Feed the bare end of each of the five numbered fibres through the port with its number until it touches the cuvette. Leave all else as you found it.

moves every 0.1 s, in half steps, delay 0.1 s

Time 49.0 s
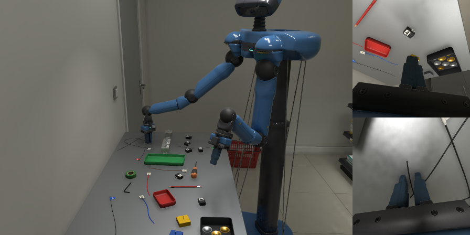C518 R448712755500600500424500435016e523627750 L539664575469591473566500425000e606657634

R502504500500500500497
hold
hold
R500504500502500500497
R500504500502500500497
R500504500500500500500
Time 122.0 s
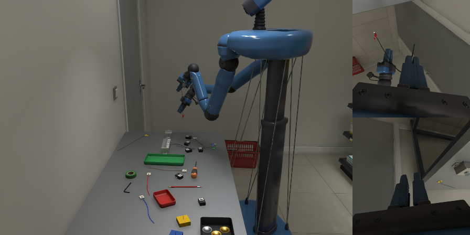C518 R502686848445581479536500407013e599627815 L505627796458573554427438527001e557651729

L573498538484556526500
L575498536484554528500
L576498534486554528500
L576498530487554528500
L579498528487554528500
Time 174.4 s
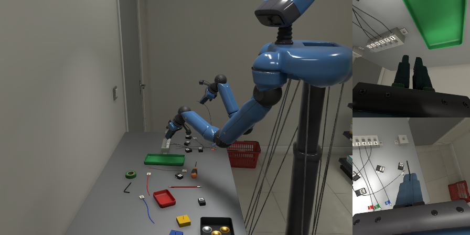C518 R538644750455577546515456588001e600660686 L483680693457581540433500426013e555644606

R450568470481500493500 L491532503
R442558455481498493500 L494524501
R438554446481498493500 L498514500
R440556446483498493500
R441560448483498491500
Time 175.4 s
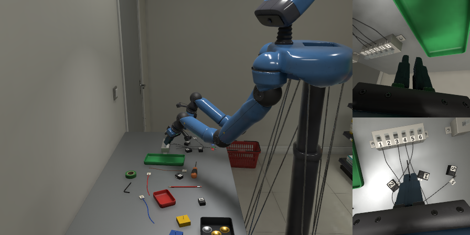C518 R507681727471594517508485598001e587656681 L482687694457581540433500426013e555644606

R462578474490500486500
R470574483490500484500
R478570488490500484500
R487556494492500485500
R492542497492500485500
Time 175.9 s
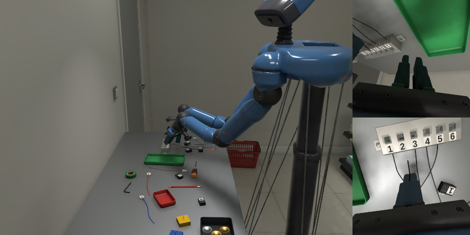C518 R498702722485599508506493600001e577651683 L482687694457581540433500426013e555644606

R498526500491500480500
R502514498489500480500
R502504498494500487500
hold
hold
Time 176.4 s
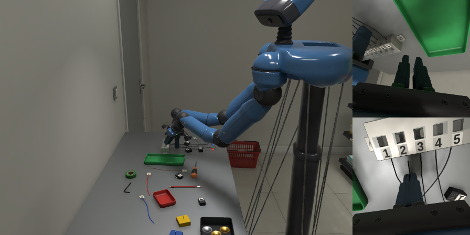C518 R498707722500600500506500600001e569644687 L481687694457581540433500426013e555644606

hold
hold
hold
R494500499
R490500498
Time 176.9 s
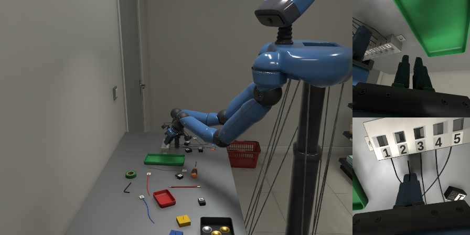C518 R498707721500600501506499600001e570644687 L482687694457581540433500426013e555644606

R488498498
R490500496
hold
hold
hold
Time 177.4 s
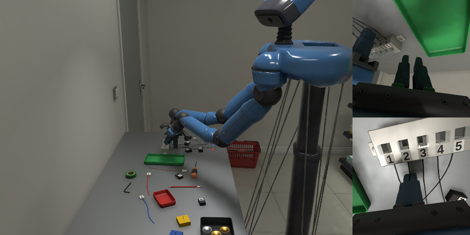C518 R495707721500600501506499600001e567642687 L482687694457581540433500426013e555644606

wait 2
R498498500
R496498501
R494498501
R494500499
hold
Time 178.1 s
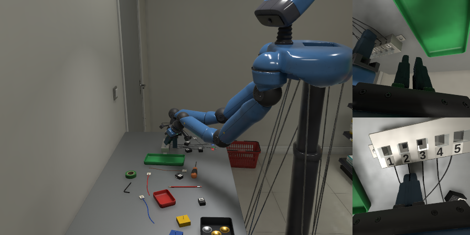C518 R494707721500600501506499600001e567641687 L482687694457581540433500426013e555644606

hold
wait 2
R496498501
R492498501
R490498500
R490500500
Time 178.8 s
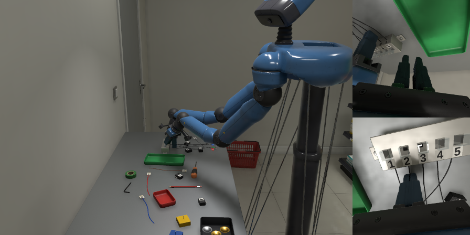C518 R493707721500600501506499600001e565639688 L482687694457581540433500426013e555644606

R490500502
R490498500
R490498500
R492500501
hold
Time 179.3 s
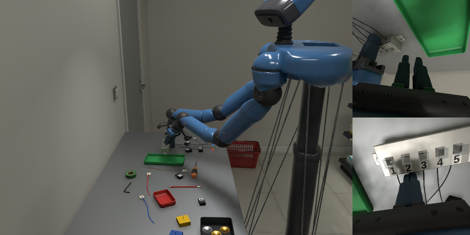C518 R490707722500600501506499600001e562636689 L482687694457581540433500426013e555644606

hold
hold
hold
hold
hold
hold
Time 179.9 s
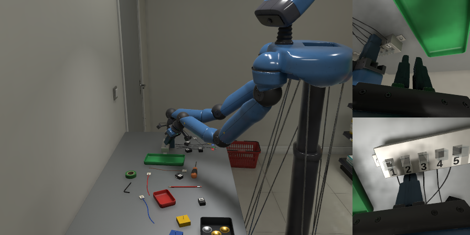C518 R490707722501600501506499600001e562636689 L482687694457581540433500426013e555644606

hold
hold
hold
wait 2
R498498500500500500512
hold
